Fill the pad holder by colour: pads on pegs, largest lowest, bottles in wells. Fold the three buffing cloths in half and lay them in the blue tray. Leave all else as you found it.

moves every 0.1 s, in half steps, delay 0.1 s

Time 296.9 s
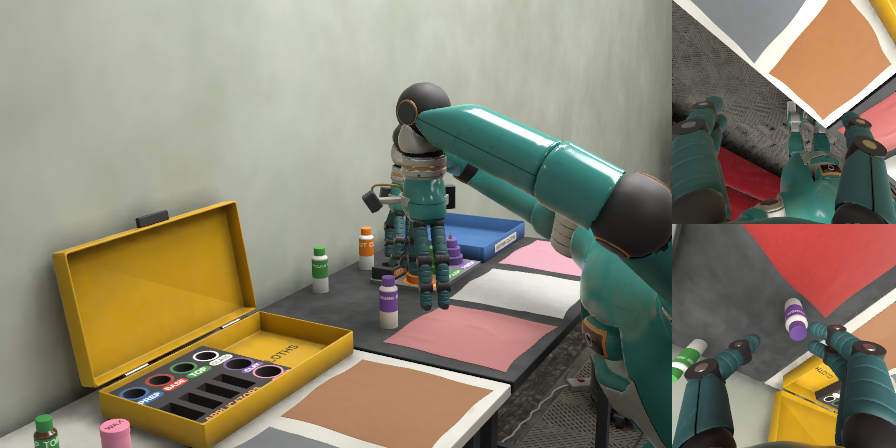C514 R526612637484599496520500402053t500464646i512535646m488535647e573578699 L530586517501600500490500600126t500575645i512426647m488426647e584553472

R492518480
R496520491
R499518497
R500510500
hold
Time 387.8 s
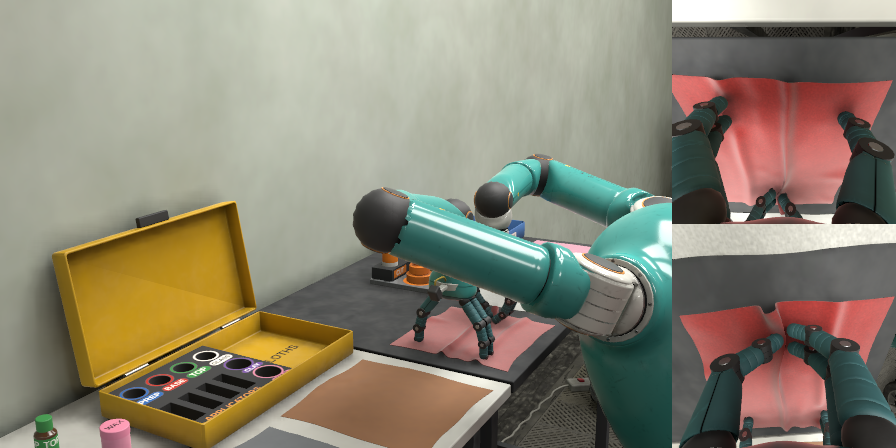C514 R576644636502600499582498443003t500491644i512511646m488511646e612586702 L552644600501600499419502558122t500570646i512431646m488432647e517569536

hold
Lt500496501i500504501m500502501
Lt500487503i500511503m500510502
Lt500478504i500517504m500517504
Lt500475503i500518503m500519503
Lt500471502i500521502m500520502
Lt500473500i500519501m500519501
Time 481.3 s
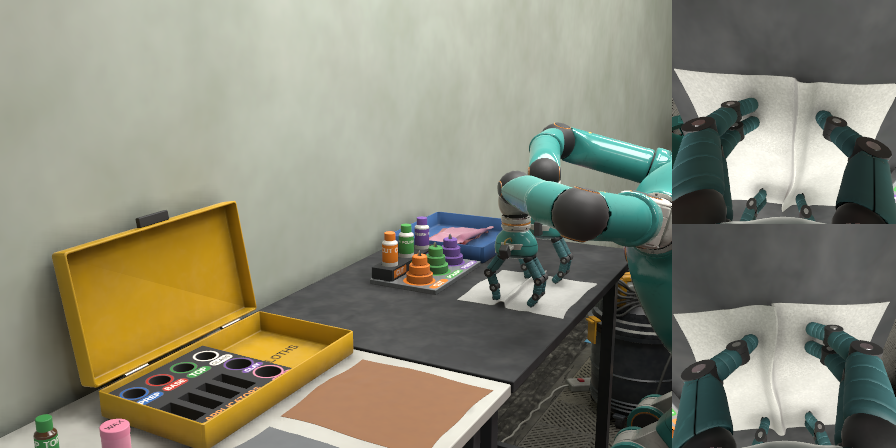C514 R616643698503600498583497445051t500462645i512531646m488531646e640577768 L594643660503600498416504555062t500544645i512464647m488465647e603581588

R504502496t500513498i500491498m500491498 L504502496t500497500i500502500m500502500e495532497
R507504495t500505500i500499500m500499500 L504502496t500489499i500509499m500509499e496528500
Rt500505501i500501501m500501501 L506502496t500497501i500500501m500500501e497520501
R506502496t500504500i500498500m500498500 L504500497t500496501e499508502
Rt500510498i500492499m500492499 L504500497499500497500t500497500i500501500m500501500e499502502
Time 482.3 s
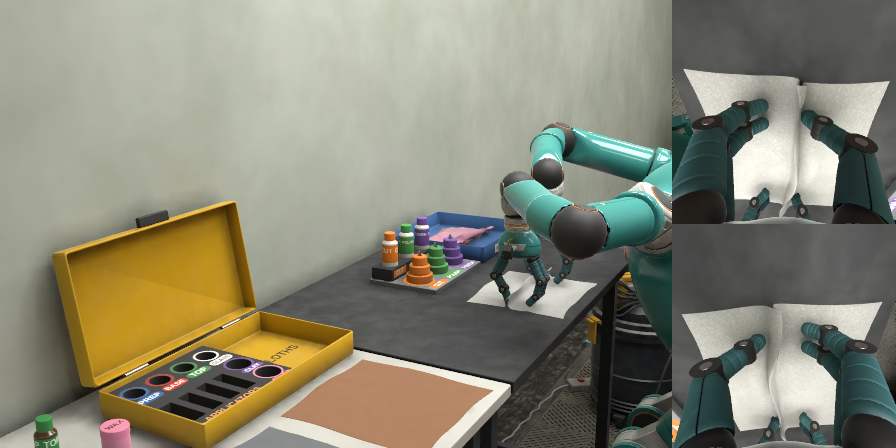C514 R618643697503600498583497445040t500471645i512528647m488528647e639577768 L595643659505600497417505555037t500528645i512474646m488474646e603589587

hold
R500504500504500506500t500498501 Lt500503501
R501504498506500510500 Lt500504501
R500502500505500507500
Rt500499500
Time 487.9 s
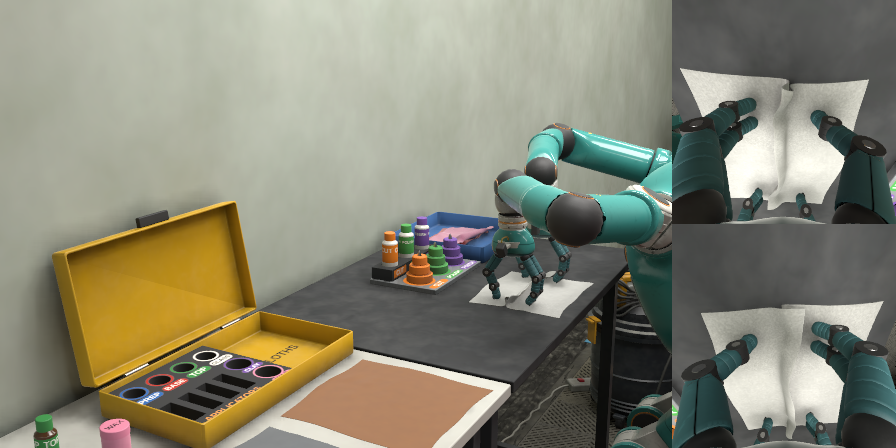C514 R615643698504600498583496445060t500461646i512538647m488538646e639578769 L592643661504600497417505555060t500539646i512462647m488462647e601584589

R497504501 L497504501
R496504503t500495500i500503500m500504500 L496502503t500505500i500496500m500496500
R496502504t500495500 L496502504i500497500
R494502504t500492500i500504500m500504500 L494502504t500508500i500496500m500495500
R494502504t500492500 Lt500508500m500497500
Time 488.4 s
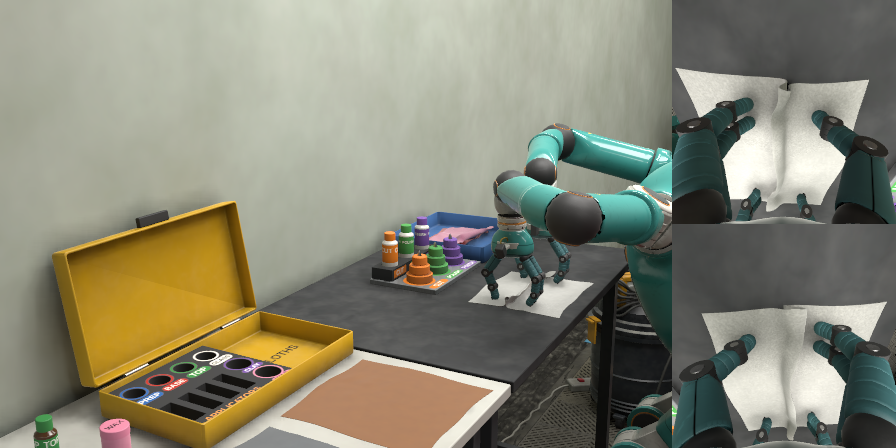C514 R615643699504600498583496445066t500459645i512541647m488542646e639578769 L592643662504600497417505555064t500540645i512458647m488459647e601583589

R494502504t500491500i500505500m500504500 L495502502t500510500i500496500m500496500
Rt500491500 L496502504500500500500t500509500
R496502503501500503500 L496502503501500503500t500508500
R496502503504500506500 L497502501504500506500
R499500502505500507500 L500500500505500507500t500503500
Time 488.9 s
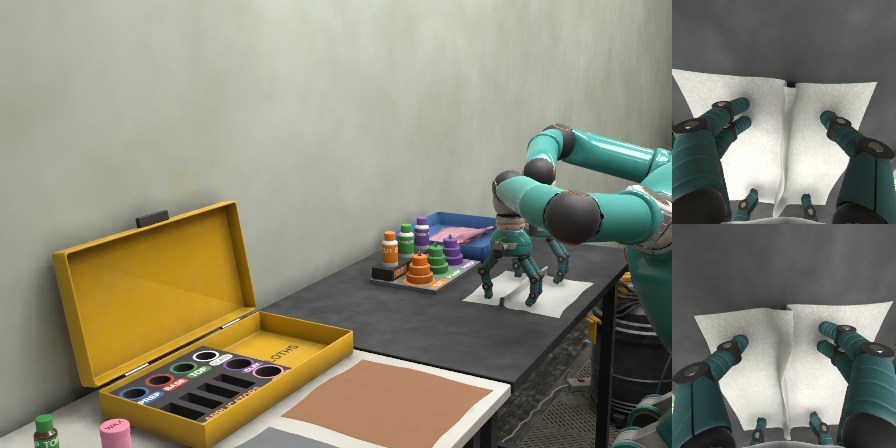C514 R614643699502600499583497445079t500450645i512546647m488546646e639578769 L591643662502600498416503555079t500551645i512455647m488455647e601583590

R501500498505500507500 L500500500505500507500t500498500
R500502500504500506500t500503500m500498500 L500500500504500506500t500496500i500501500m500501500e505512494
Rt500513500i500493500m500492500 L497502501t500487500i500508500m500508500
R496504503501500503500t500508500i500495500m500497500 L496504503t500494500i500504500m500504500
R494504504 L494504504502500501500t500496500
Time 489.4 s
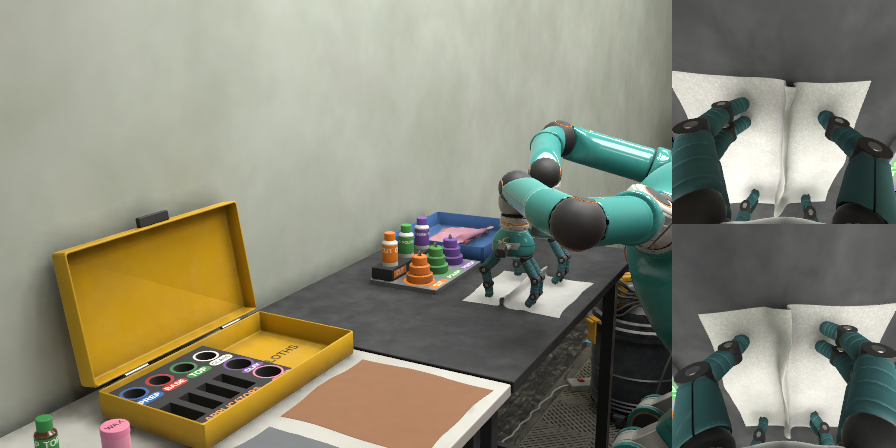C514 R613643699498600501583503445072t500455645i512546647m488542646e640576768 L591643662498600501416498555072t500545646i512455647m488455646e602585588

R493504505t500502500i500495500m500499500 Lt500499500m500502500
R493504505502500501500i500498500m500498500 L493504505t500490499i500509500m500509500
R493504505t500509499i500492500m500492500 L493504505t500496500i500505500m500505500
R491504504t500502500i500498500m500498500 L492504503t500498500i500505500m500505500
R491504504t500509499i500490500m500492499 L492504503501500503500t500499500i500505500m500505500
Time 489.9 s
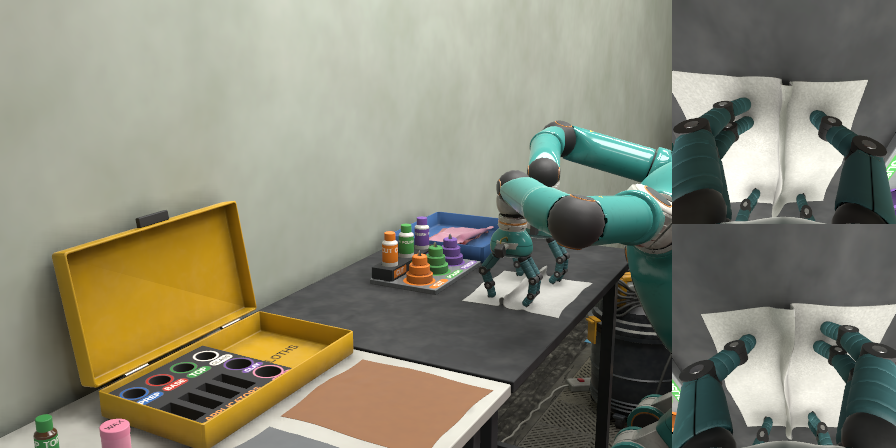C514 R613643700497600502584503445065t500462645i512547646m488540646e640576768 L590643663498600501416498555064t500538645i512456647m488457646e602585588

R493504505t500501500i500497500m500497500 L494504504
Ri500494500m500496500 L494504504
Rt500505500m500496500
R496504503t500516498i500486500m500488499 L495504502i500505500
Rt500498501i500494501m500499501
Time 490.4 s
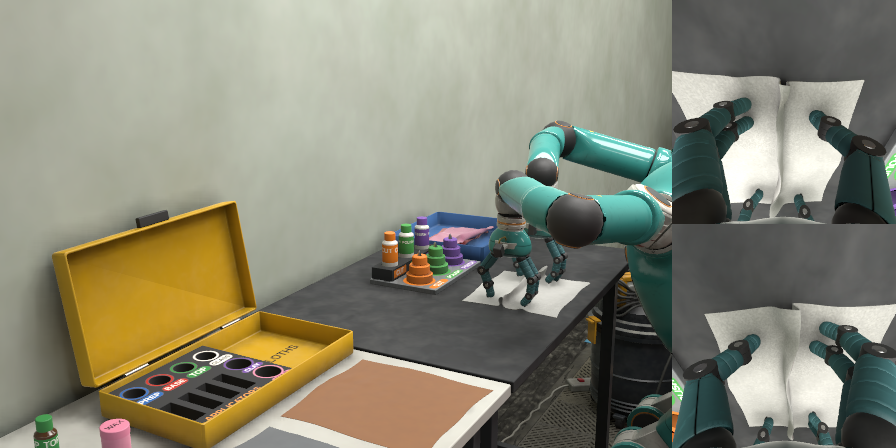C514 R612643700497600502584503445057t500467645i512546646m488536646e640576768 L589643663497600501416497555063t500537645i512457646m488457646e601584589

Ri500490501m500503501 Lt500497500i500502500m500503500
Rt500490501i500490500 Lt500488498i500509499m500510499
Ri500488500m500504500 Lt500501500i500505500m500505500
Ri500487500m500503500 Li500505500m500505500
Ri500487500m500503500 Li500504501m500504501
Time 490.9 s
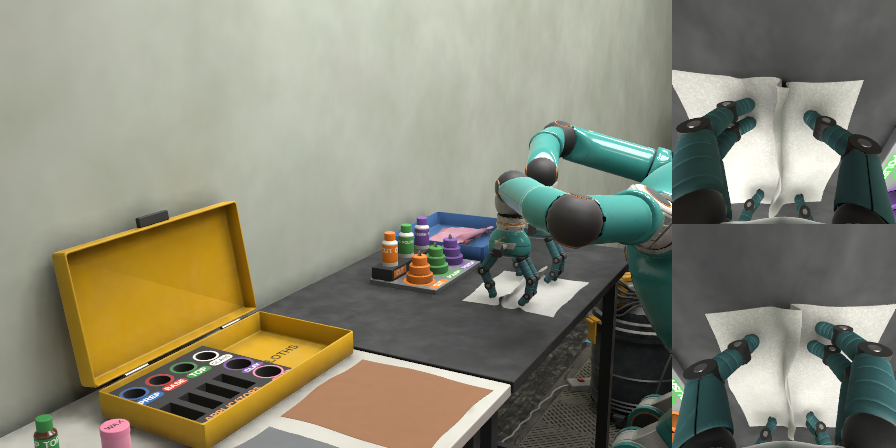C514 R612643700498600502584503445058t500463645i512541647m488535647e640576768 L589643663497600501417497555055t500533645i512461646m488461646e601584589

Ri500487499 Li500505501m500505501
Ri500488499m500501500
Li500505500m500506500
Ri500492499 Li500506500
Lm500506500
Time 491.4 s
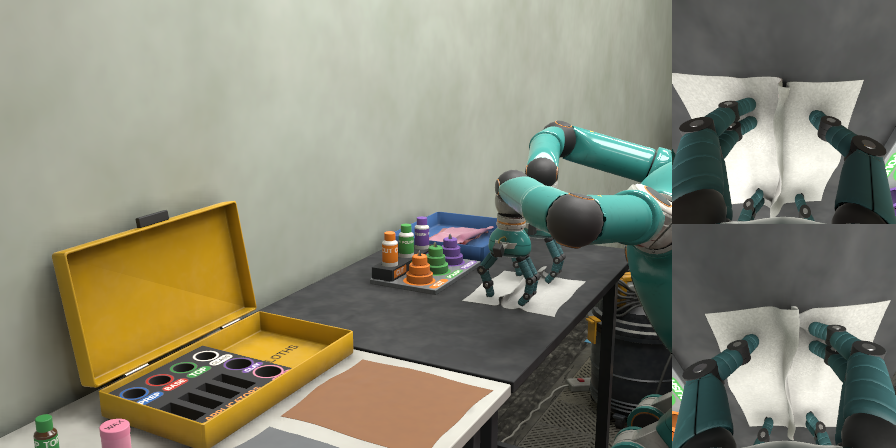C514 R612643700497600502583503445055t500463645i512535647m488536646e640576768 L589643663497600501416497555058t500537645i512462647m488462647e601584589

Li500507500m500506500
Ri500494499 Lm500506500
Ri500495499 Li500507499
R496504503i500497500 L494504504
R496504503i500504501m500499501 L490504506
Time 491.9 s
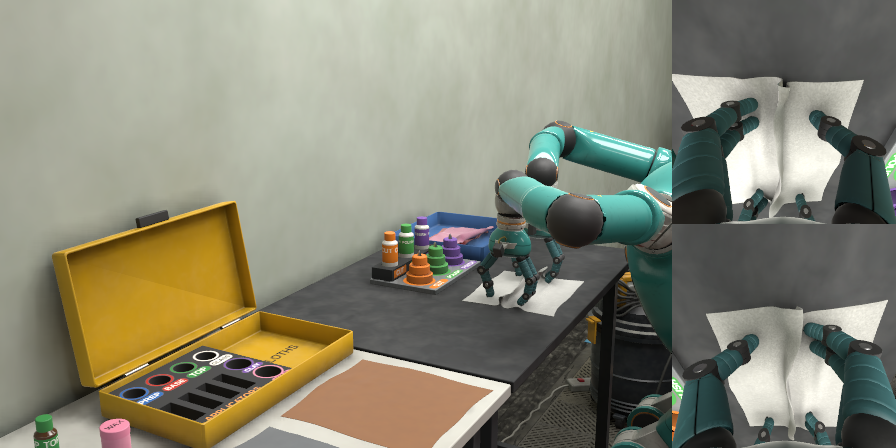C514 R612643701497600502584503445053t500463645i512529646m488537646e640576768 L589643663497600501416497555056t500537645i512465647m488463647e601584589

R494504504i500506501 L490504506
R494504504i500507501 L490504506i500501500m500507499
R496504504i500506500m500497500 L488504505
R494506504i500503500m500496500 L488504505i500499500
R494506504i500502500m500495500 L490504506
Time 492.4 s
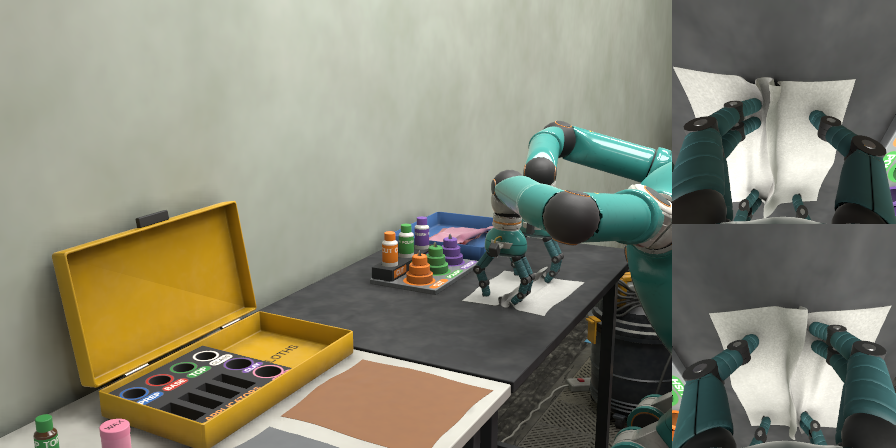C514 R611643701497600502584503445058t500463645i512536647m488540647e640576769 L587643665497600501416497555053t500537645i512468646m488466646e600583590

Rm500493500 L490504506i500498500m500502500
R494504504 L488504505
R493504505m500492499 L488504505i500499501m500500501
R493506505m500492499 L491502504m500499501
Ri500499500m500493499 L490504506
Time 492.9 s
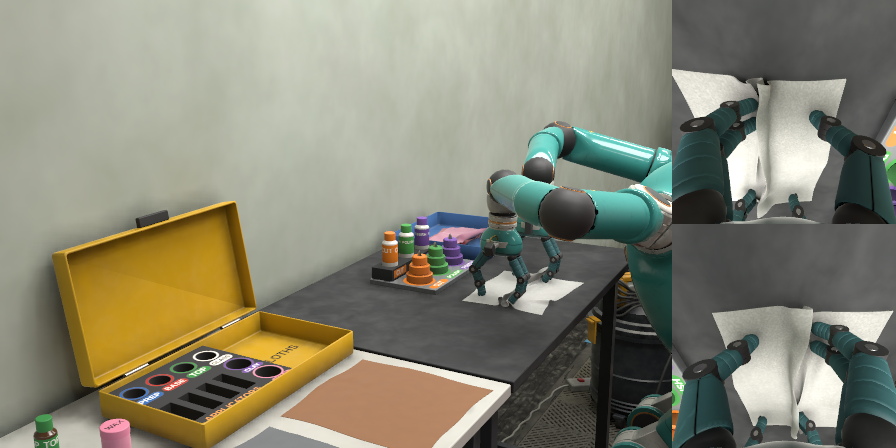C514 R610643702497600502584503445057t500463645i512539647m488536647e640576769 L585643666497600501416497555055t500537645i512463647m488466647e599582592

R496504504i500497500m500499500 L491504504m500501500
R496504503i500496500m500503500 Lm500501500
Ri500495500 Li500504500
Ri500494500 Li500505500
Ri500493500
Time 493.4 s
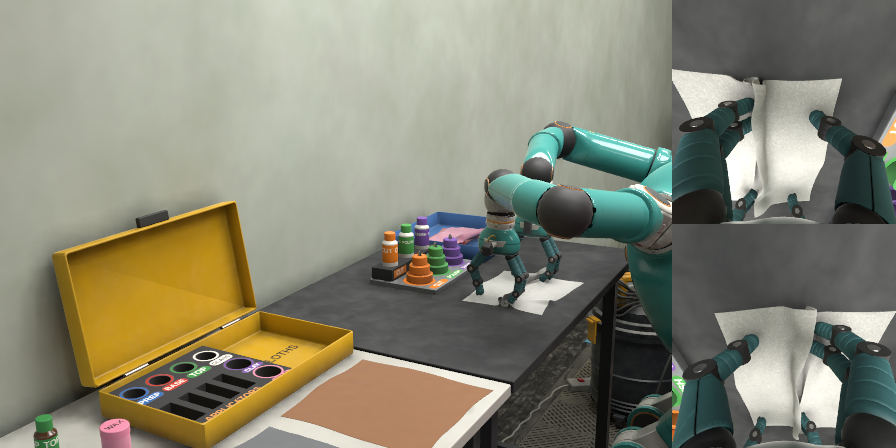C514 R609643702497600502583503445057t500463645i512540646m488535646e640576769 L584643667497600501416497555058t500537645i512461647m488464647e598581593

Li500506499
Rt500502500i500497500m500499500 Lt500498500i500505499m500504499
R499504502t500505499i500495500m500497500 L498504499i500502499m500503499
R500504500t500501500i500499500m500499500 L501504498t500491499i500504500m500509499
R503504499t500504500i500496500m500497500 L504502497t500497500m500505500
R504504497t500512498i500489499m500491499 L504502497t500493499i500506500m500506500
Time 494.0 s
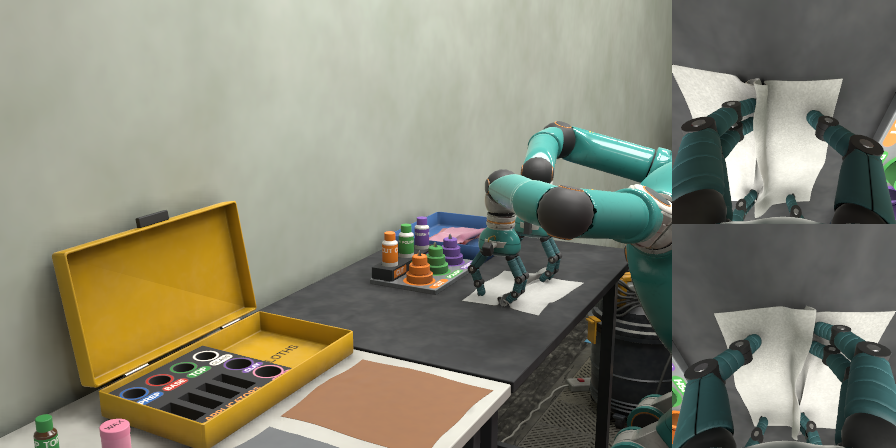C514 R610643702497600502583503445054t500466645i512539646m488534646e640576769 L584643667497600501416497555049t500532645i512466646m488465646e598581592

R504504497t500504500i500495500m500496500 L504502497t500500501i500501501m500501501
R504502497t500502501i500493501m500496501 L504502497t500497500i500503500m500503500
R503502499i500495501 L504502497t500489498i500509499m500509499
R504504497t500502501i500493501m500496501 L504502496t500496500i500505500m500505500
R504504497t500503500i500495500m500497500 L504502496t500499501i500504500m500504500
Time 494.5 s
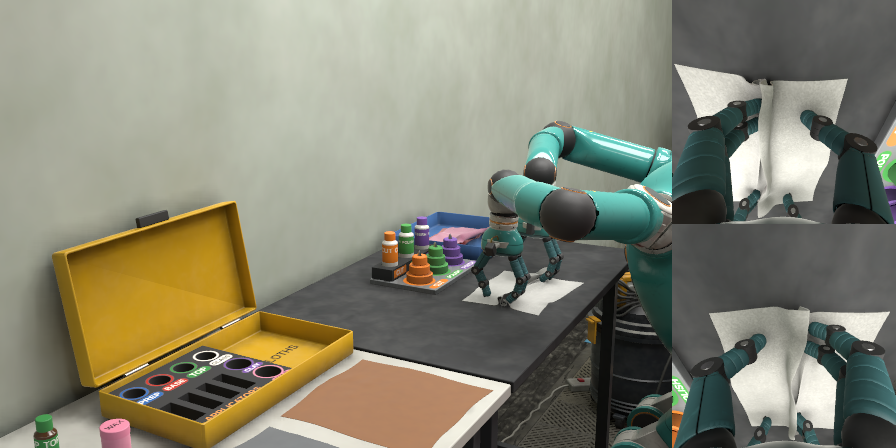C514 R611643701497600502583503445042t500471646i512534647m488527647e640576768 L586643666497600502416497555035t500524644i512473646m488472646e599582591

R504504497t500504500i500493500m500496500 L504502497t500499501
R504504497500500500500t500503500 L504502497t500500501
R504504497t500505500i500493500m500496500 L504502496499500497500t500497499i500502500m500502500
R504504497t500504499i500497500m500497500 L504502496t500489496i500508498m500508498
R504504497500500500500t500511496i500492498m500491497 L504500496t500496500i500504501m500503501
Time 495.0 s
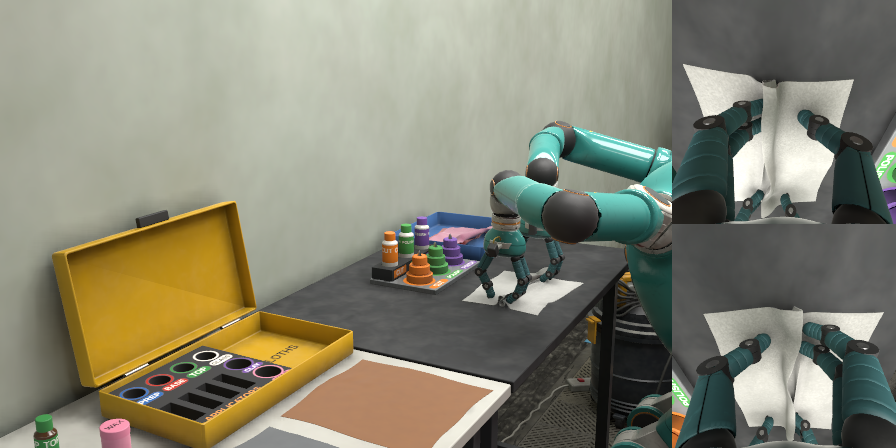C514 R612643700498600502583503445030t500477646i512528647m488522647e640576768 L587644665498600501416497555029t500523645i512477646m488477646e600583590

R504502497t500503500i500495500m500497500 L504500497t500498501i500503501m500503501
R504502497t500503501i500493500m500497500 L504500497t500500502i500502501m500502501
R504502497498500499500t500499501i500499500m500501501 L505500498498500499500t500498501i500503501m500504501
R504502497t500508497i500494498m500493498 L505500498t500497499i500503499m500502499
R503502499t500503501i500496501m500496501 L504502497t500489496i500509497m500508497
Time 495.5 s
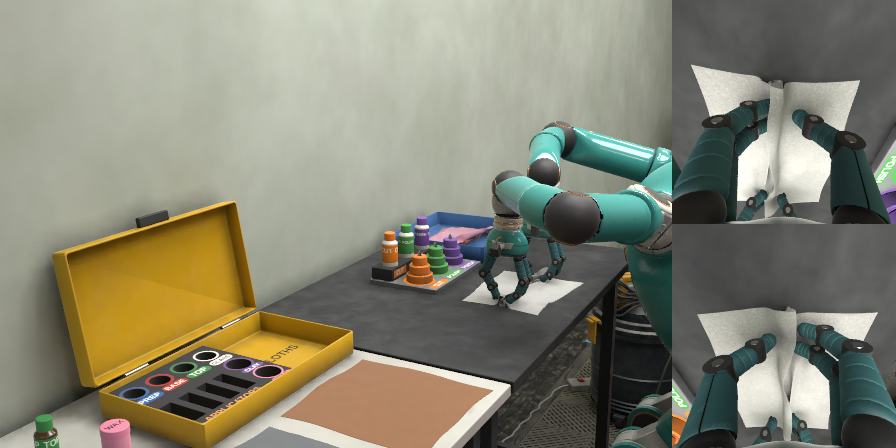C514 R613643699498600501583502445019t500483645i512522646m488517646e640576768 L588643664498600501416498555017t500517645i512483647m488483646e600583590

R504500497t500501500i500499500m500499500 L504502496t500499500i500501500m500501500
R504500497t500509496i500492498m500493497 L504500497501500498500t500493498i500506499m500506499
Rt500521489i500483494m500484493 Lt500504503i500498502m500497502
Rt500522489i500482494m500483493 Lt500498500i500502500m500501500
Rt500513494i500489496m500489496 Lt500492497i500506498m500506498
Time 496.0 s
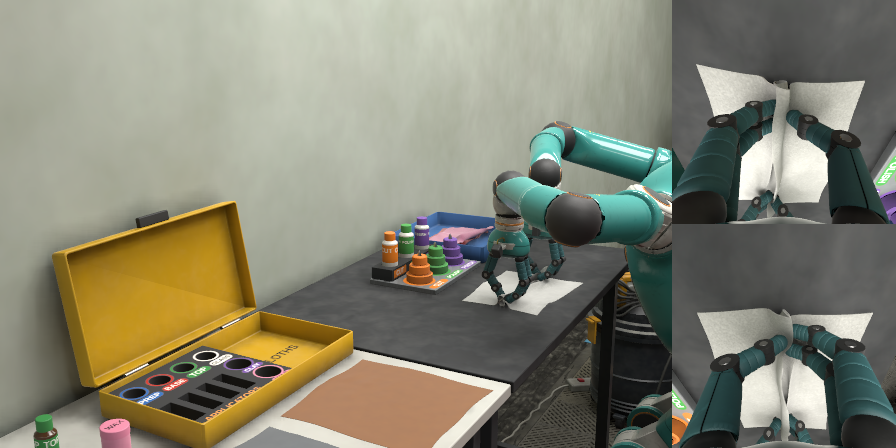C514 R614643699498600501583502445000t500497640i512510643m488507643e640576768 L589644663499600501416499555008t500512644i512488646m488487646e601584589

Rt500508497i500494499m500490497 Lm500507498
Rt500505498i500497499m500493498 Lt500496499i500504499m500504499
Rt500502500i500499500m500496499 Lt500501501i500501500m500500501
Rt500500501i500500501m500497500 Li500500501m500499501
Rt500498502i500502501m500499500 Lt500502501m500499501
Rt500497502i500502501m500499500 Li500499501m500499501
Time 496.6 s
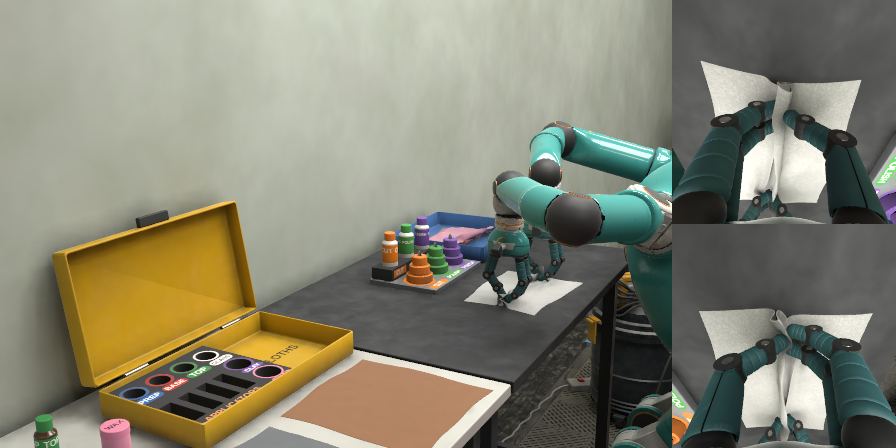C514 R614643699498600501583502445000t500496642i512511645m488508645e640576768 L589643664499600501416499555000t500508643i512491645m488490645e601584589

Rt500497502i500502501 Lt500502502
Ri500503501m500500501 Lt500502501m500499500
Rt500498501m500501501 Lm500499500
Rt500498501i500502501
hold
Ri500502501
hold
Rt500498501i500501501m500502501 Lt500501501i500499501
R500500500499500497500i500499501 L500500500498500499500m500499501
Rt500497501i500498501 Lt500498499i500502499m500502499
Rt500504500i500497500m500496500 Lt500493497i500505498m500505498
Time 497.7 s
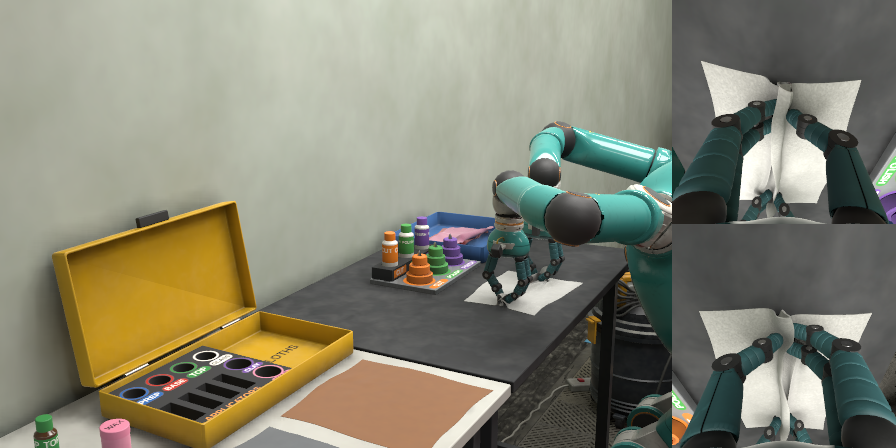C514 R614643699499600501583501445003t500490645i512512646m488509646e640576768 L589643664499600500416499555005t500511645i512490646m488488646e601583589

Ri500496500m500495500 Lt500490496i500508497m500508497
Rt500505500i500495500m500495500
Rt500505500m500495500
Rt500506500i500495500m500494500 Lt500493497
Rt500502499i500494500m500494499
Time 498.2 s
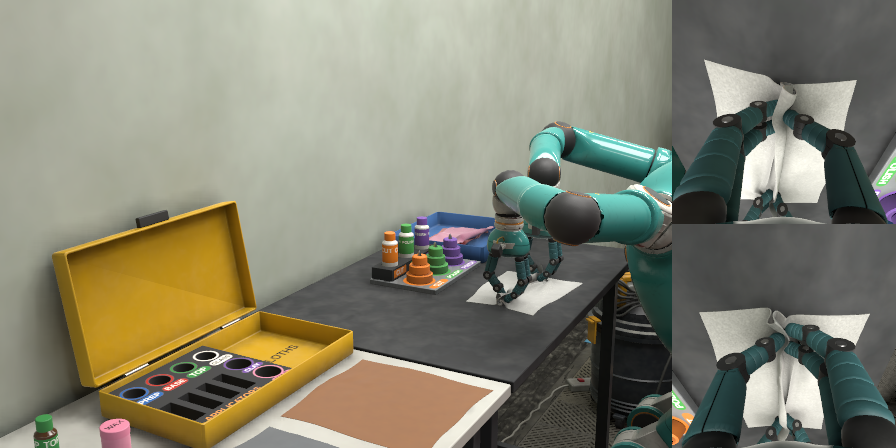C514 R614643699499600501583501445000t500493647i512509647m488506648e640576768 L589643663499600500416499555000t500507644i512492646m488492645e601583590

Ri500493499m500497498
Ri500492499
Rt500507498i500495498m500494498
R496506503500500500500t500511496i500493497m500491497
R496506503t500514494i500490495m500488496
Rt500515493i500489495m500488495
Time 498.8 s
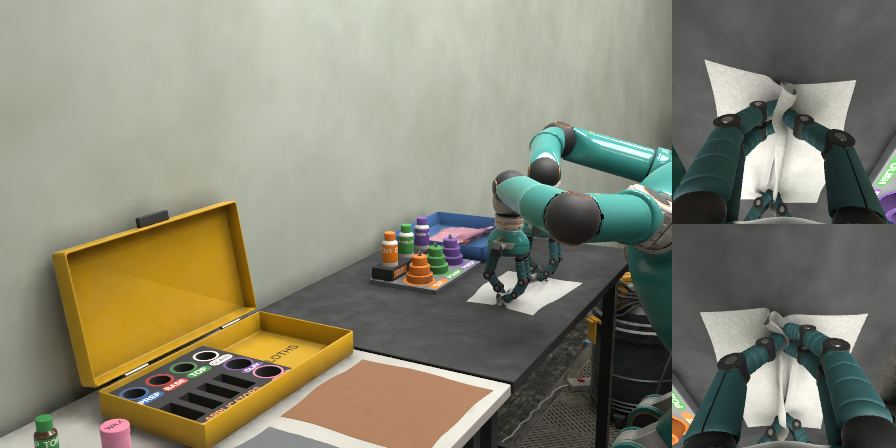C514 R614643699500600500584501445000t500493647i512508648m488505648e640576768 L589643663499600500416499555000t500507644i512492646m488492645e601583590

Rt500514493m500488494
hold
R499502502 L500498500
R499496502 L500494500
R499490502 L497488501
R500486500 L497484501
R500482500 L500484500
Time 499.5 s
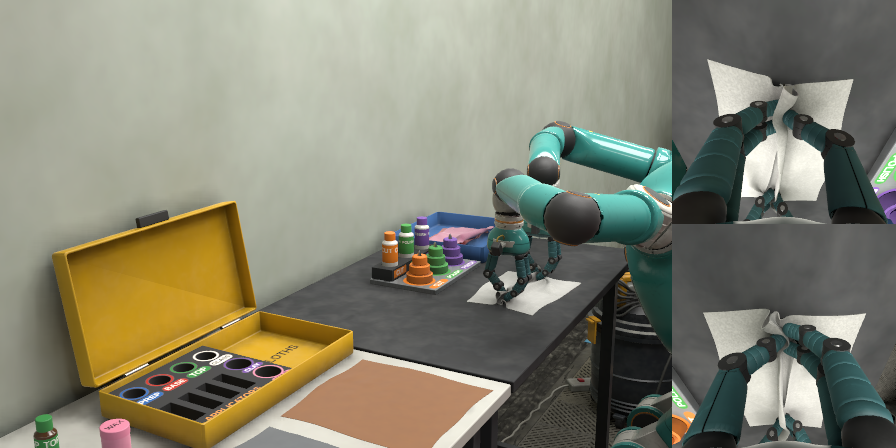C514 R614642699500600500583501445000t500494646i512507647m488505648e640576768 L589642664499600500416500555000t500506644i512493646m488493645e601583590

R500482500 L500484500
R498484499 L500484500
R497484501 L499482502i500506497
R499484502 L499482502m500504499
R500484500 L499484502
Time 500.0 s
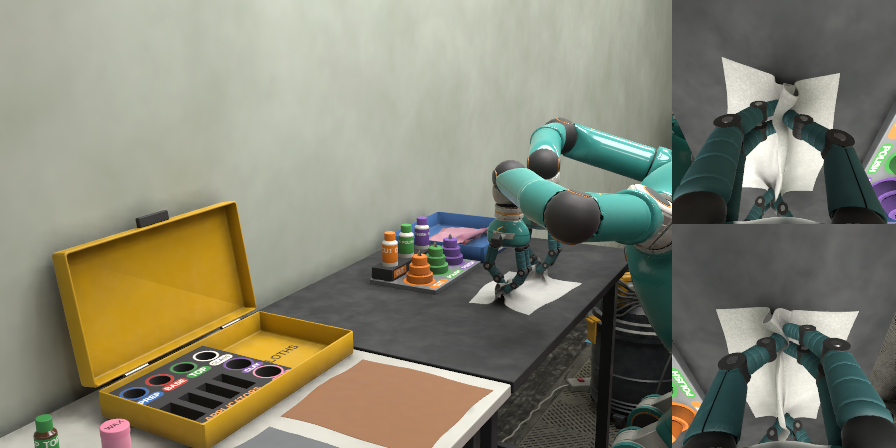C514 R614637699499600500584501445000t500494646i512507647m488505648e641574768 L589638664499600500416499555000t500506644i512493646m488493645e600583590

R500484500 L498486499i500506498
R500486500 L498486499e503490504
R500490500 L500490500
Lm500504498
Lt500493497
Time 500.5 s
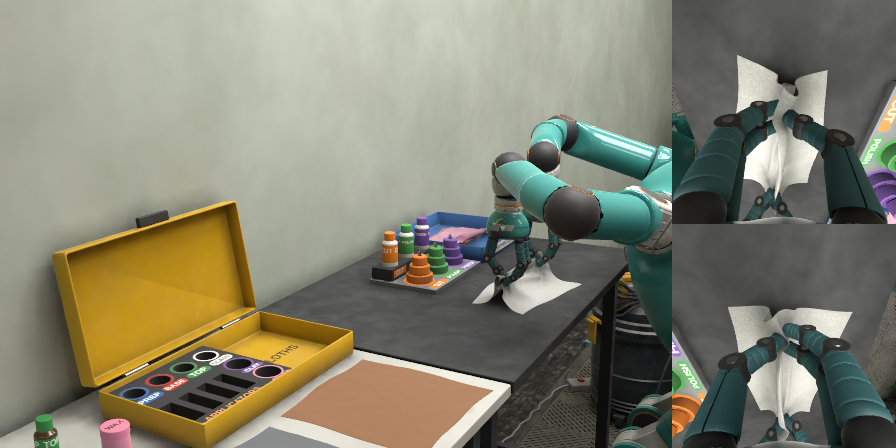C514 R614634699499600500584501445000t500494646i512507647m488505648e641572768 L588634664499600500416500555000t500506644i512493646m488493645e601581590

L500500500i500507497
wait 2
Rt500511494i500492496m500491495
R500502500t500496498i500505499m500505499
Rt500479500i500520500m500520500
R500502500t500474500i500521500m500524500
R501504498t500476500i500522500m500523500
R501508498t500487499m500515499
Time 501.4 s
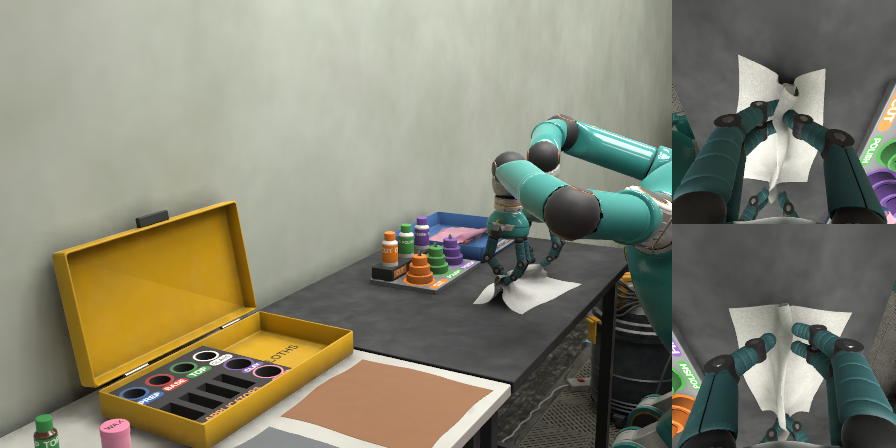C514 R614634699500600500583501445033t500473646i512524647m488523647e641572768 L588634664499600500416499555000t500506644i512493646m488493645e601581590

R501508498
R500508500
R500510500m500501500
R502512501
R503512499
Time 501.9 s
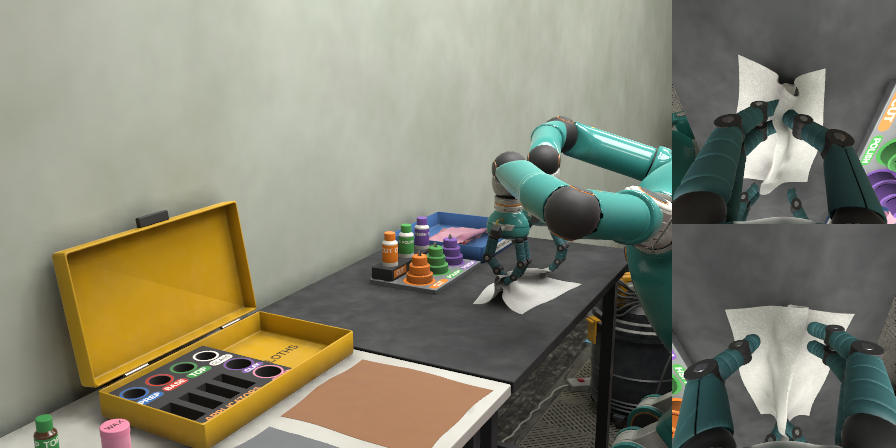C514 R614636699500600500583501445052t500465645i512534647m488534646e641573768 L588634664499600500416499555000t500506644i512493646m488493645e601581590

R500514500
R500514500
R500514500
R500512500
R500512500
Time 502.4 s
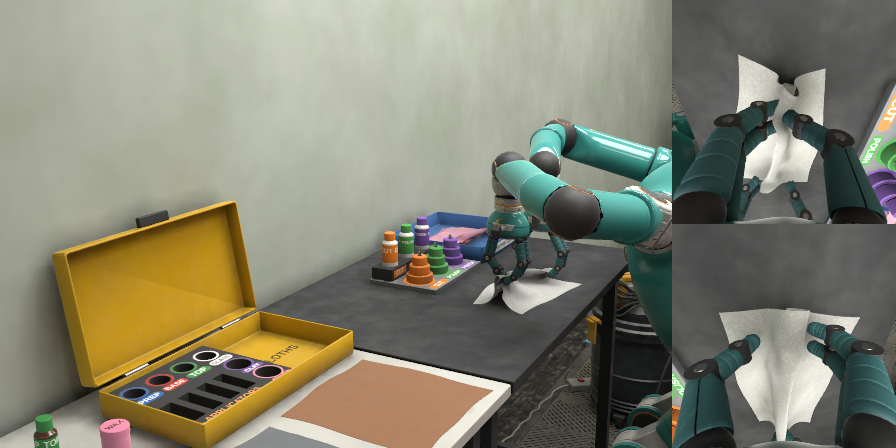C514 R614640699500600500583501445052t500464645i512534647m488534647e640575768 L588634664499600500416499555000t500506644i512493646m488493645e601581590

R500510500
R500510500
R500508500
R500506500
hold
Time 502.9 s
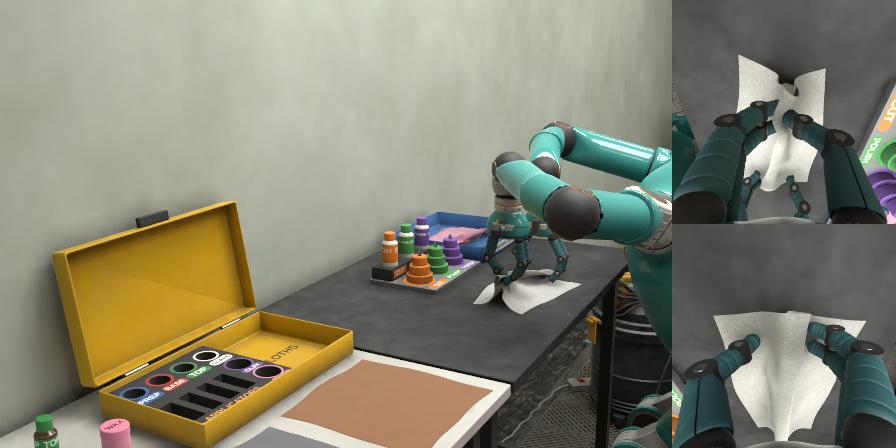C514 R614642699500600500584501445052t500464645i512534647m488534647e640576768 L588634664499600500416499555000t500506644i512493646m488493645e601581590

R500502500
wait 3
Rt500501500i500498500m500499500
Rt500505499i500496499m500496499
Rt500501500i500499500m500499500
Rt500505499i500496499m500496499
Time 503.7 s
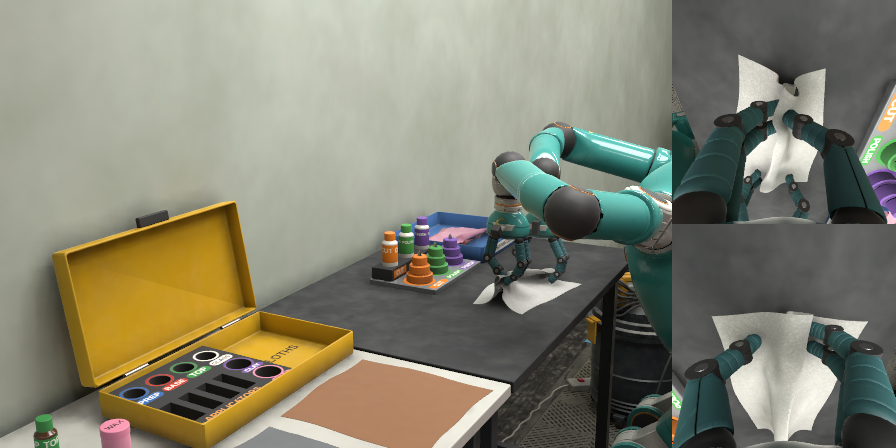C514 R614643699500600500584501445048t500467645i512531646m488532646e640577768 L588634664499600500416499555000t500506644i512493646m488493645e601581590

R500502500t500500501i500499500m500500501
Rt500504500i500496500m500497500
Rt500501500i500499500m500499500
Rt500506499i500496499m500495499
Rt500501500i500499500m500499500
Rt500504500i500497500m500497500
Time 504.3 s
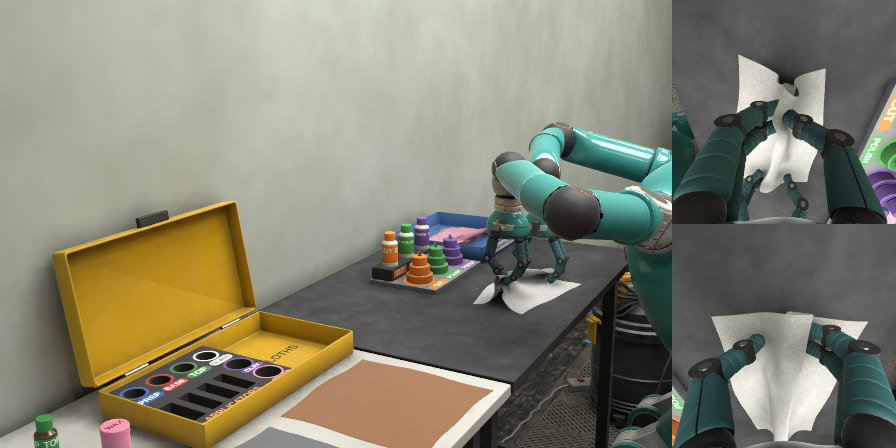C514 R614643699500600500584501445041t500471645i512529646m488529646e640577768 L588634664499600500416499555000t500506644i512493646m488493645e601581590

Rt500499501i500501501m500501501
Rt500503500i500498500m500497500
Rt500508498i500494499m500494499
Rt500511497i500492498m500491498
Rt500509498i500492499
Rt500507499i500493499m500494499
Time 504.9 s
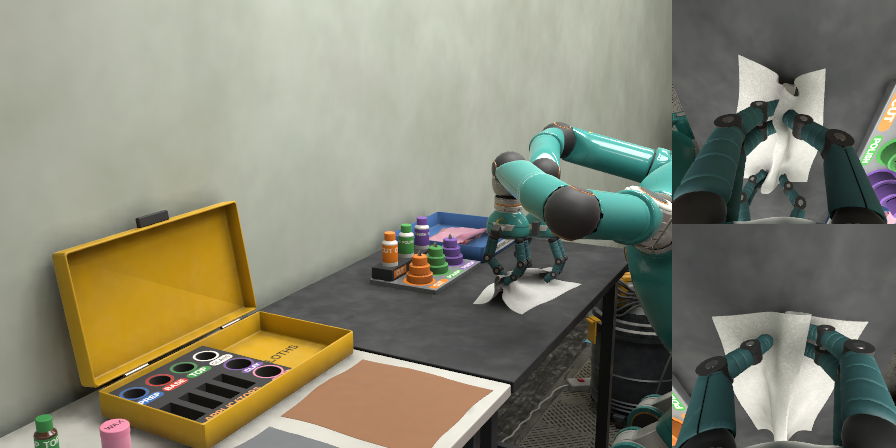C514 R614643699500600500583501445024t500481643i512522645m488521645e640577768 L588634664499600500416499555000t500506644i512493646m488493645e601581590

Rt500505499i500494499m500495499
R501500498t500504500m500495500
R503500499t500504500i500496500m500495500
hold
Rt500501501
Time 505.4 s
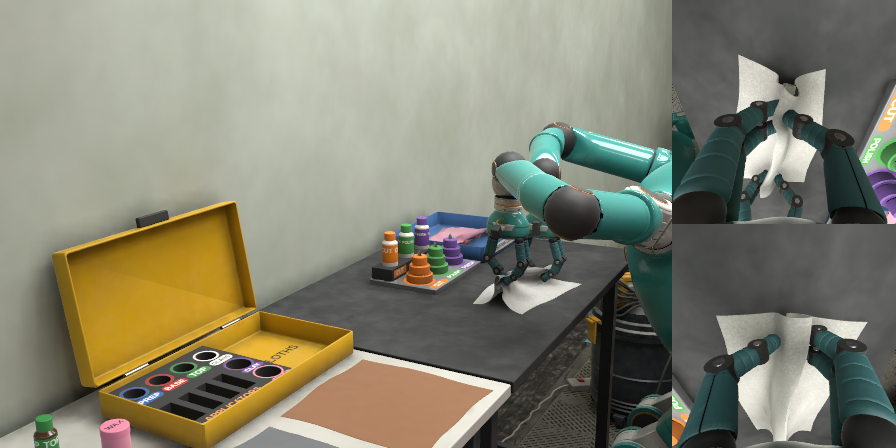C514 R614643699500600500584501445009t500488642i512514644m488514644e640577768 L588634664499600500416499555000t500506644i512493646m488493645e601581590

Rt500499501i500499501m500500501
Rt500497501i500501501m500501501
R501500498t500495502i500504502m500504502
Rt500500501i500501501m500501501
Rt500504499i500498499m500498499
Rt500507498i500495499m500495499
Rt500506498i500495499m500495499
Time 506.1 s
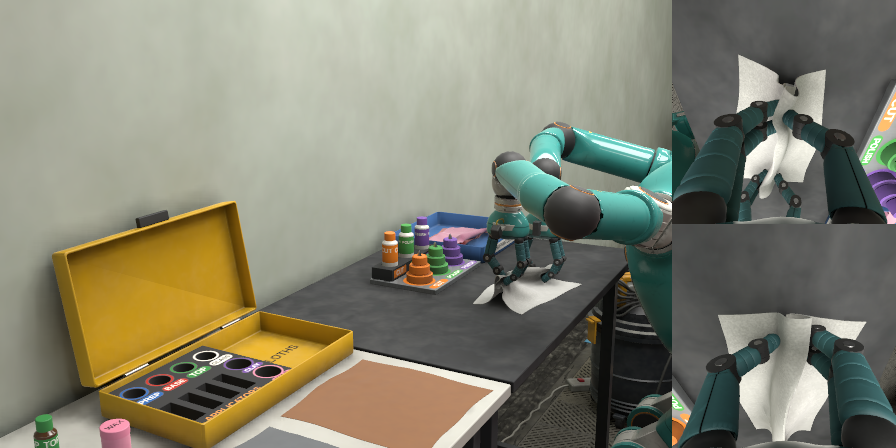C514 R614643699500600500583501445009t500488644i512514645m488514645e640577768 L588634664499600500416499555000t500506644i512493646m488493645e601581590

Rt500506498i500495499m500495499
R503500499i500496499m500496499
Rt500502500i500498500m500498500
Rt500499501i500500501m500500501
Rt500498502i500501501m500501501
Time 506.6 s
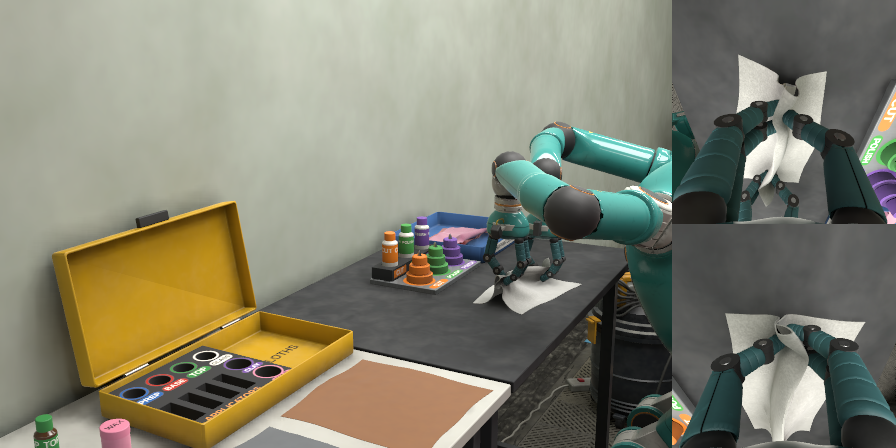C514 R615643698500600500583501445000t500493643i512509645m488509645e640577768 L588634664499600500416499555000t500506644i512493646m488493645e601581590

hold
hold
Rt500499501
R500500500498500499500i500501501
R499502502496500494500m500501501
R497504501494500490500t500499500
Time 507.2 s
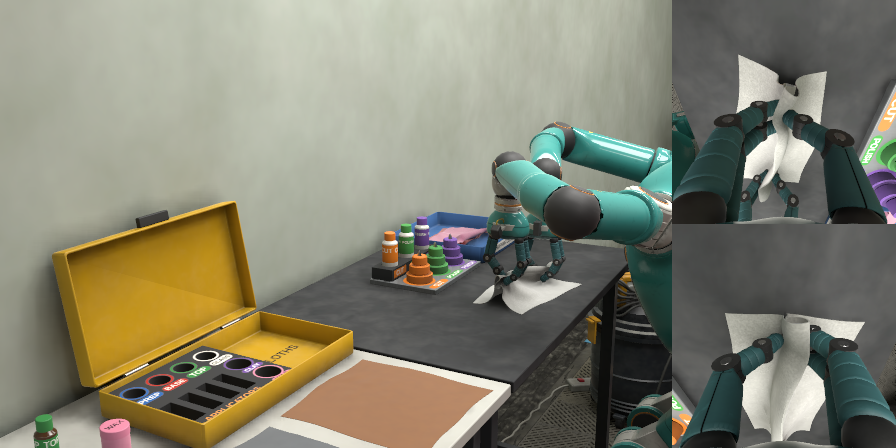C514 R615643698500600500584500445002t500491645i512510646m488510646e640577768 L588634664499600500416499555000t500506644i512493646m488493645e601581590

R497504501t500498500i500502500m500502500
R496502503t500495501i500503500m500503500
R496502503t500491501i500506500m500506500
R494502504i500504500m500504500
R494502504t500488501i500506500m500506500
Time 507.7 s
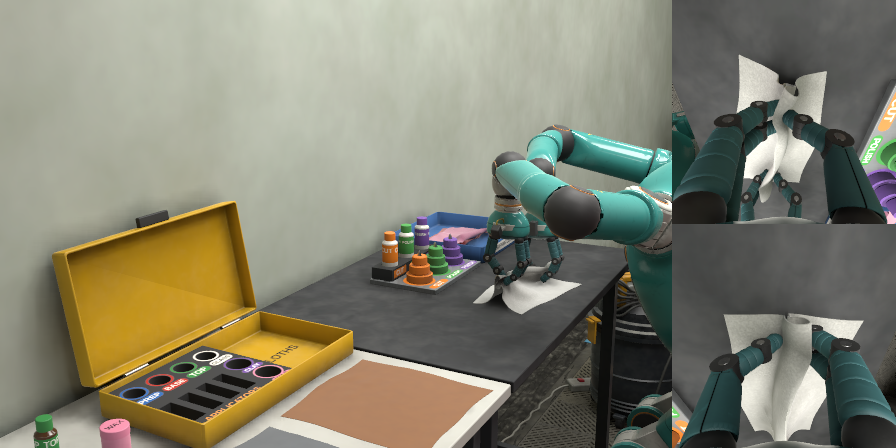C514 R614643699504600497583495445007t500489644i512513646m488514646e639579769 L588634664499600500416499555000t500506644i512493646m488493645e601581590

R496502504t500489501m500504500
R496502504t500487502i500505501m500505501
R494502504t500487502i500505501m500505501
R494502504t500487502m500504500
R494504504t500487502i500505500m500505500
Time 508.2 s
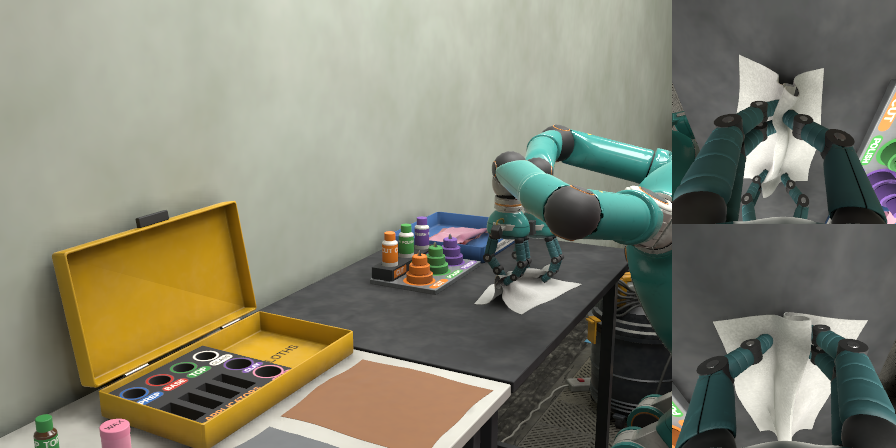C514 R613643699504600497583495445025t500478644i512520647m488521647e639579770 L589634664499600500416499555000t500506644i512493646m488493645e601581590

R496504504
R496504504t500488501i500505500m500504500
R493504505i500503500
R493504505t500488501i500504500m500504500
R493504505
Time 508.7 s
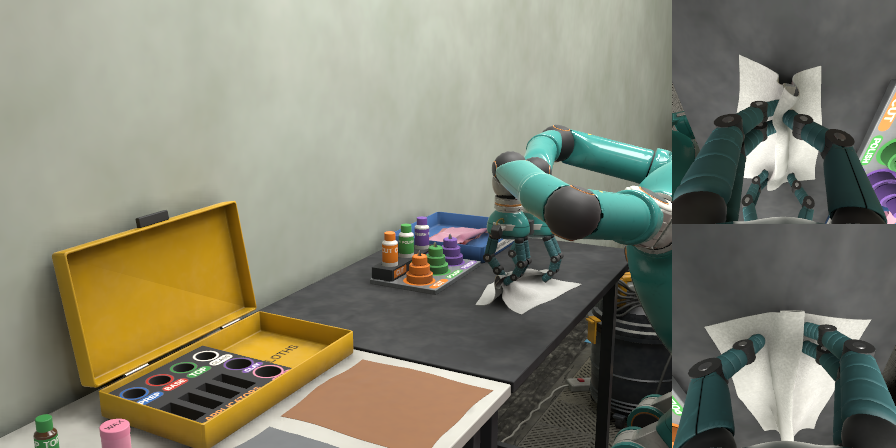C514 R612643700504600497583495445040t500469645i512526647m488526647e639579770 L589634664499600500416499555000t500506644i512493646m488493645e601581590

R493504505t500490501i500504500m500504500
hold
R494504504t500493501
Rt500495501
Rt500496501
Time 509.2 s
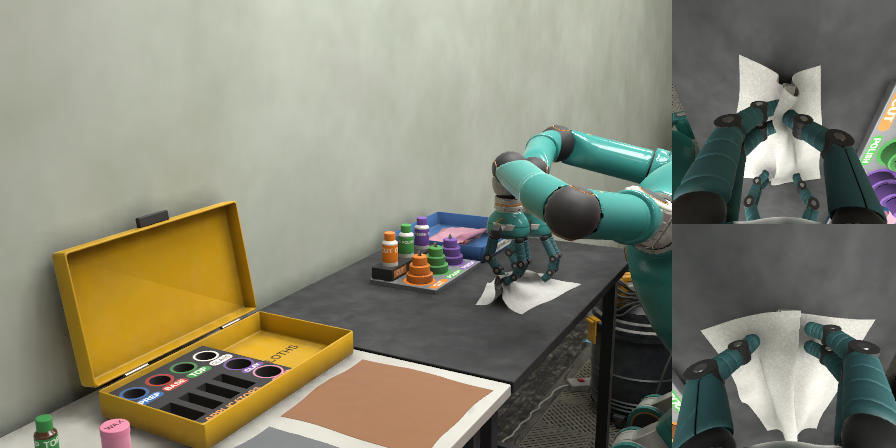C514 R611643701504600497583495445050t500464645i512531647m488531647e639579770 L589634664499600500416499555000t500506644i512493646m488493645e601581590

R499504502t500497501
Rt500497501
Rt500495501i500503500m500503500
R500504500
Rt500493501i500505500m500505500
R503504499
R503504499502500501500t500493500
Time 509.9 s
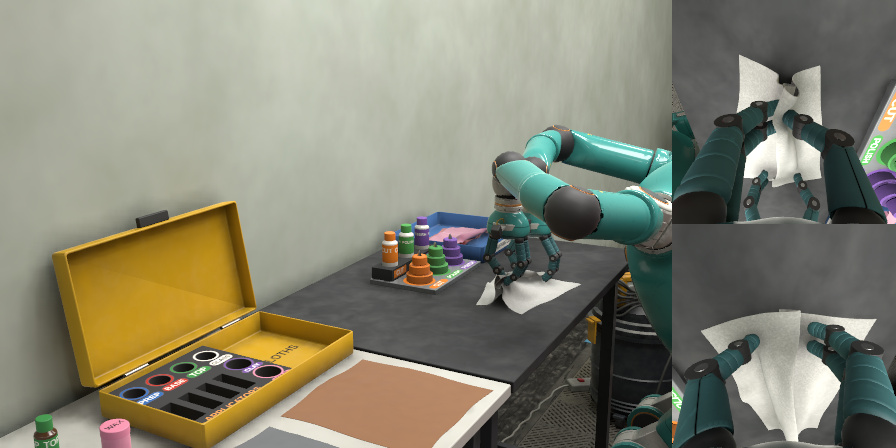C514 R611643701504600497583496445054t500464646i512534647m488534647e639579770 L589634664499600500416499555000t500506644i512493646m488493645e601581590

R503504499504500504500
R500504500505500507500
R500502500504500509500
R500502500504500509500t500503499i500496499m500497499
R497504501t500510499i500493499m500493499
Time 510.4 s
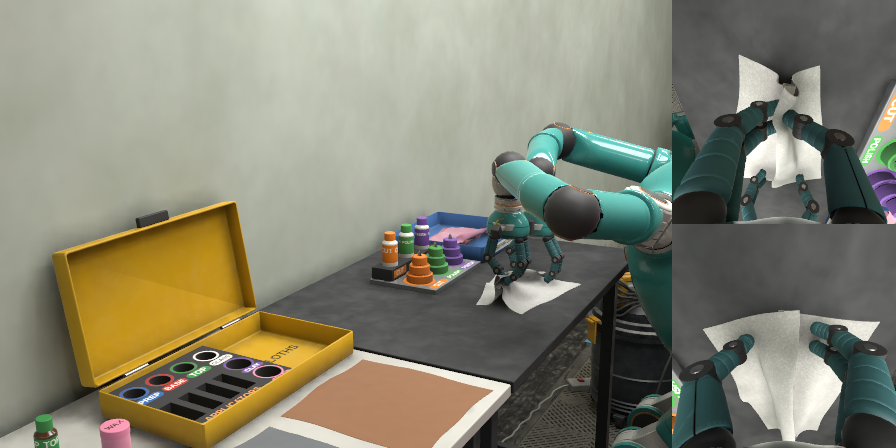C514 R611643701498600501584502445062t500457646i512537647m488536647e640577769 L588634664499600500416499555000t500506644i512493646m488493645e601581590

R494506504t500514498i500490499m500491499
R490504506t500501500i500499500m500500501
R489504508t500497501m500505501
R489504508
R490504506m500505500
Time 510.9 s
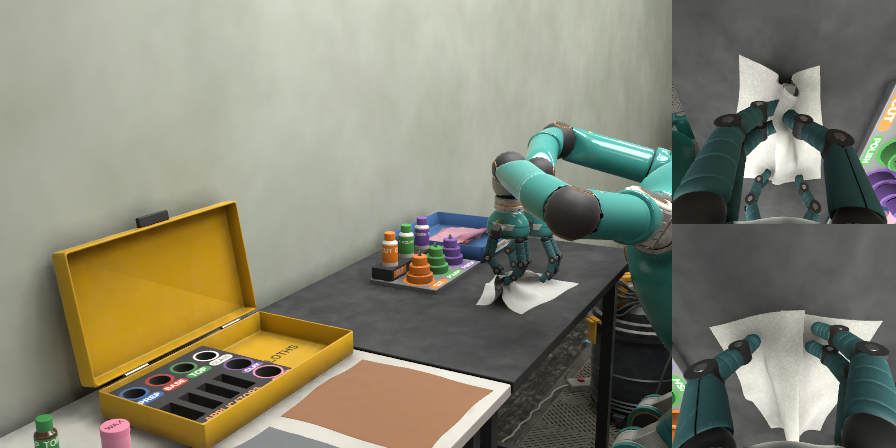C514 R610643702497600502584503445054t500464645i512538646m488533647e640577769 L588634664499600500416499555000t500506644i512493646m488493645e601581590

R492506507i500497501
R492506507m500502500
R489506508i500495501
R489506508i500493500m500499500
R489506508i500491500
